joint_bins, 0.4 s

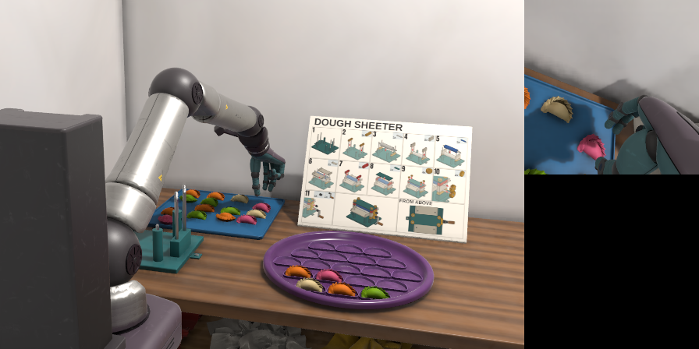R joints 4 52 -8 56 -1 35 11, 777 -101 67, 0 0 -100, 95 -30 0, 41, tips 15 19 124, 24 74 126, 6 74 126, -10 40 66, -21 39 60. Torso joints 571. Base. Camera -701 -413 547, 94 20 -28, 22 -98 3

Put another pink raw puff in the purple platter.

128 131 127 125 128 130 130 106 128 128 128 128 128 128 128 128 128 128 128 128 128 128 128 128 128 128 128
